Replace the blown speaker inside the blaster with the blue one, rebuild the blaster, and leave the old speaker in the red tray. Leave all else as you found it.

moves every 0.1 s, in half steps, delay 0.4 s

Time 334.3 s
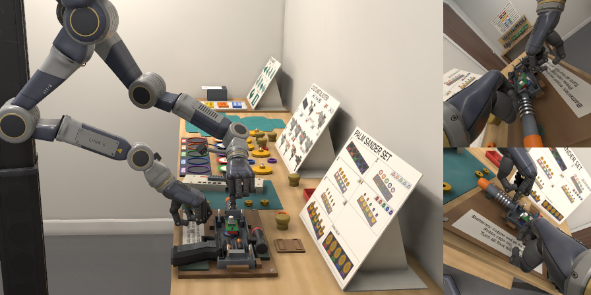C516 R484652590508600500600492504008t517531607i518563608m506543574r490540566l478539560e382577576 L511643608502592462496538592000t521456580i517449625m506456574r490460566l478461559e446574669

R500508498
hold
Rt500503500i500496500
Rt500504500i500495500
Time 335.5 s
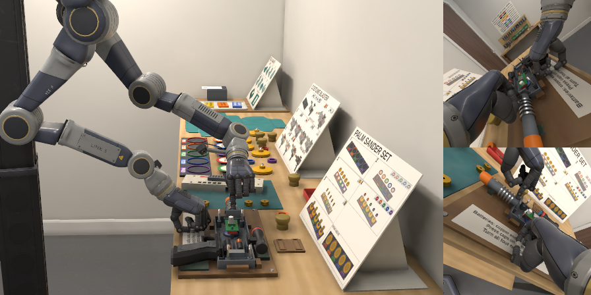C516 R484656590508600500600492505002t517534605i519559607m506543573r490540565l479539559e383578576 L511643608502592462496539592000t521456580i517450625m506456574r490460566l478461559e446574669

Rm500500497r500500497l500500498
R500500498m500500497r500500497l500500498
R500488498
R502470498t501503499i501496498m500500497r500501497l500501498 Li499494501
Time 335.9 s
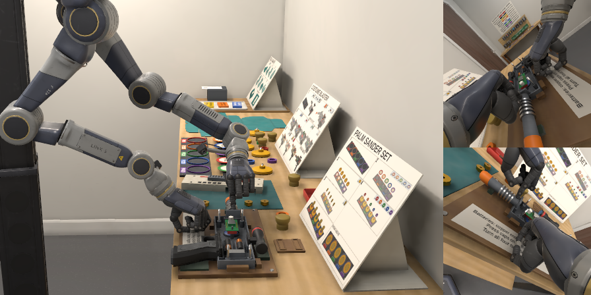C516 R484655590508600500600492505001t517534605i518558608m506543570r490540562l479539556e382578576 L511643608502592462496539592000t521456580i517450625m506456574r490460566l478461559e446574669

R508442496t501502499i501497499
R518420492m500501499r499502499e494496494
R542416482m500501501r499501501l500501501
R568430472t500502499m500500502
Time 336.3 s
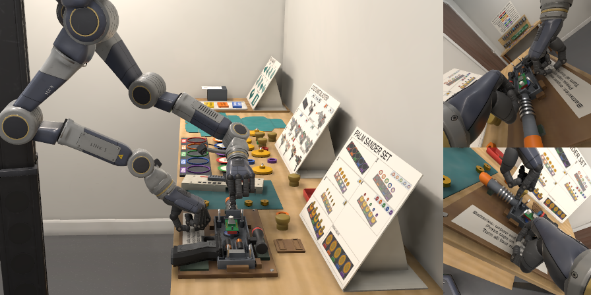C516 R484651590508600500600492504002t517534606i518558608m506543566r491540559l479540553e382577576 L511643608502592462496539592000t521456580i517450625m506456574r490460566l478461559e446574669

R588464466
R596502462
R578532468
R550548478
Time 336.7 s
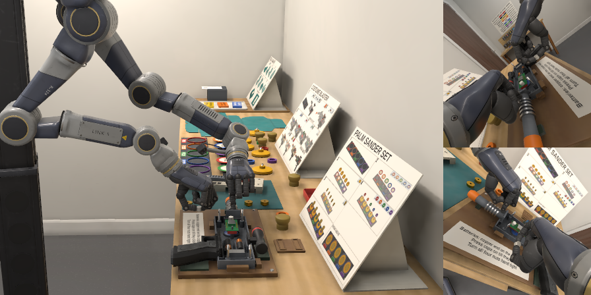C516 R492636587508600500600492504002t518534606i519558608m506544566r490542559l478541554e386580573 L511643608502592462496538592000t521456580i517449625m506456574r490460566l478461559e446574669

R522544490t500503499r500500501
R506530496i500496498r501500500
R500516498i500497498m500501499r500500499
Rt500502499i500498499r500500499 Li498494501
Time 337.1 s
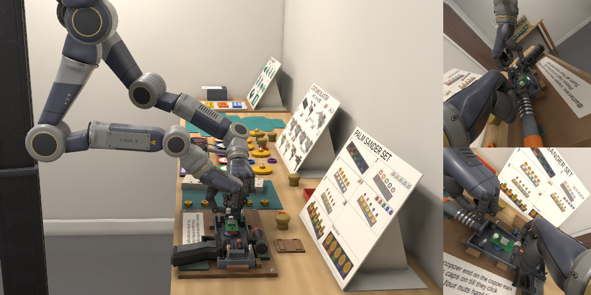C516 R509641580507600501600493505002t518534606i519558608m506544567r490542559l478541554e402588573 L511643608502592461496539592000t521456580i517450625m506456574r490460566l478461559e446575669

Rm500500501r499500500
Rr500500501
Rl501499501
hold
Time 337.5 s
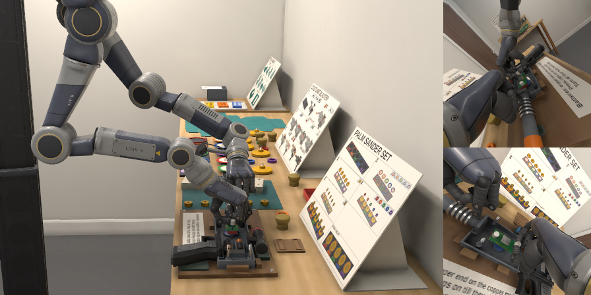C516 R510645580508600500600492505002t518534606i518558608m506544566r490542559l478541554e403589573 L511643608502592462496539592000t521456580i517450625m506456574r490460566l478461559e446574669

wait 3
R500504500 Li498493501
R498508500
R498506498
hold
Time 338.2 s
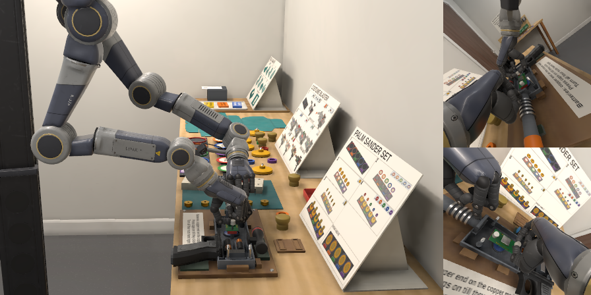C516 R510645580508600500600492505002t518534606i518558608m506544568r490541560l479540555e403589573 L511643608502592462496539592000t521456580i517450625m506456574r490460566l478461559e446574669

hold
hold
hold
hold
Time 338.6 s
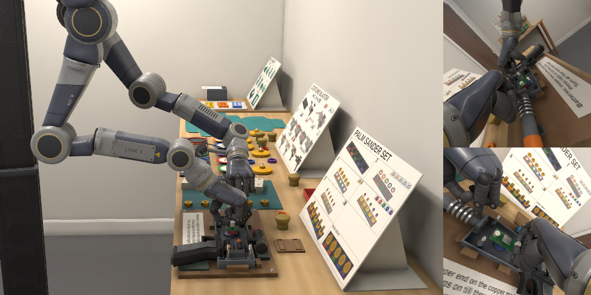C516 R509646580508600500600492505002t518534606i518558608m506544568r490541560l479540555e403589573 L511643608502592462496539592000t521456580i517449625m506456574r490460566l478461559e446574669

hold
R500502500
R500504500
R500504498
R500506498
R500506498
R502506500
hold
R500502498
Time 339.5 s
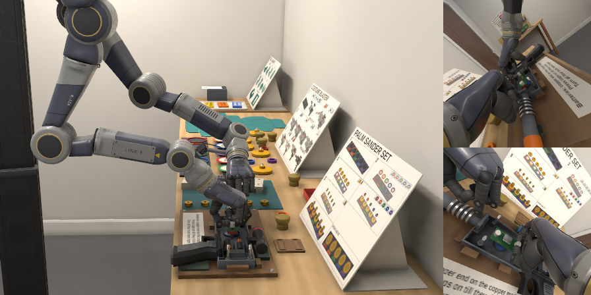C516 R509647580508600500600492505002t518534606i518558608m506544568r490541560l479540555e403589573 L511643608502592462496539592000t521456580i517449625m506456574r490460566l478461559e446574669

Li499494501
hold
hold
R500502500t501504498i501495498
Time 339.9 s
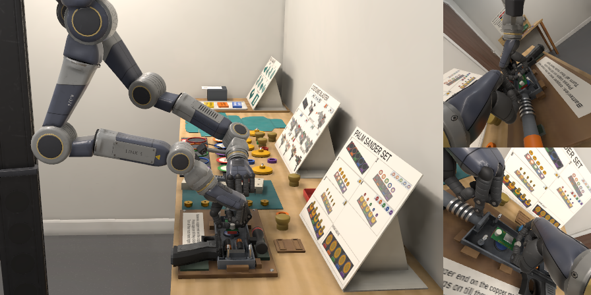C516 R509648580508600500600492505002t518534606i518558608m506544568r490541560l479540555e403589573 L511643608502592462496539592000t521456580i517449625m506456574r490460566l478461559e446574669

hold
R500502498t500501499i500499499
Rt500499500i500501500
Rt500497500i500503500
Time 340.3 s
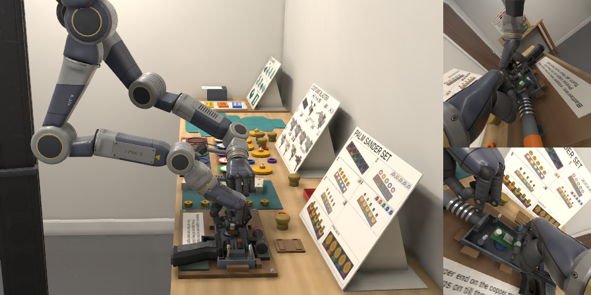C516 R509648580508600500600492505002t518534606i519558608m506544568r490541560l479540555e403589573 L511643608502592462496539592000t521456580i517449625m506456574r490460566l478461559e446574669

Ri500502500
hold
R500498500t500501501i500502500m500500502r500500502l500500501
R500488500m500500504l500499502
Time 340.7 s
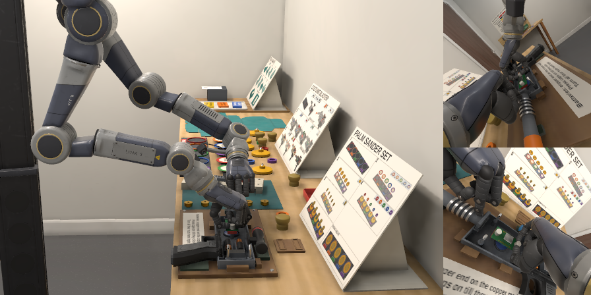C516 R509648580508600500600492505004t518532606i519560608m506544568r490541560l479540555e403589573 L511643608502592462496539592000t521456580i517449625m506456574r490460566l478461559e446574669

R500478498m500500505l500499503
R500482498i499500500r500500502
Rm500500502r500500502l500500502
Rm500500501r500500502l500500502
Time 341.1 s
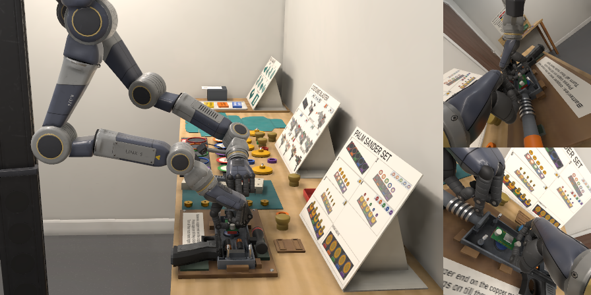C516 R509647580508600500600492505006t518532606i519561608m506544570r490541561l479540556e403589573 L511643608502592462496539592000t521456580i517449625m506456574r490460566l478461559e446574669

Rt500504500i501495500m500500501r500499503
hold
Ri501494500
Rt499502500i500494500
Ri500495500
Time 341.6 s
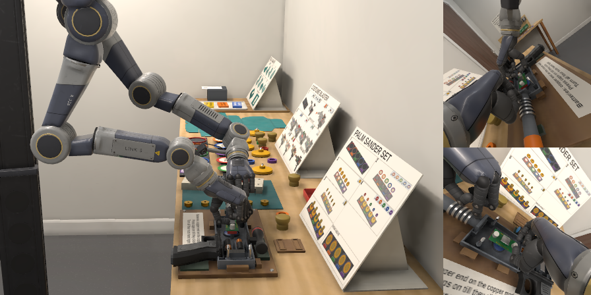C516 R509645580508600500600492505004t518533607i518561608m506543574r490541565l478539559e402589573 L511643608502592462496539592000t521456580i517449625m506456574r490460566l478461559e446574669

Rt500501500i501495499
Rt500502500
Rt500504500 Li498494501
Rt500504500
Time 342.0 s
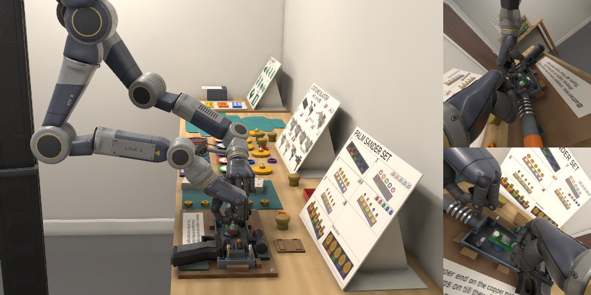C516 R509645580508600500600492505000t518537607i519554609m506544574r490540566l478539559e402589573 L511643608502592462496539592000t521456580i517449625m506456574r490460566l478461559e446574669

Rt500502500
R500502500t500502498i500497498m500500499r500500499l501500499
R500506500m500500497r500500497l501501498
R500508498l501500497
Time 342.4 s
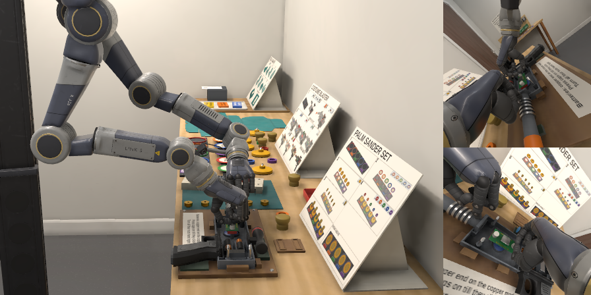C516 R509645580508600500600492505000t517539607i520551608m506544574r490540566l478539559e402589573 L511643608502592462496539592000t521456580i517449625m506456574r490460566l478461559e446574669

R500510498t501502499m500500497r500500497
R498512498t502509495i502492495m500500497l500500498
R498516498t503515491i503486491m500500497r500500497l500501498
R498518498t503519488i504484488m500500497l500500498
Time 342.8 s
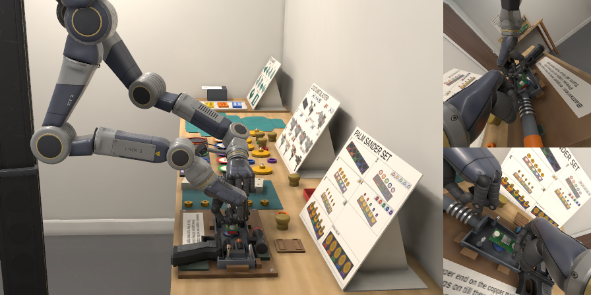C516 R510645580508600500600492505000t517540606i519551607m507544572r490540564l479540558e403589573 L511643608502592462496539592000t521456580i517449625m506456574r490460566l478461559e446574669

R500518500i504484489m500500497r500500497l500501498
R500516500m500500497r500500497l500501498 Li499495501
R500510498t503518489m500500497l500501498
R500504498m500500497r500501498l500501498
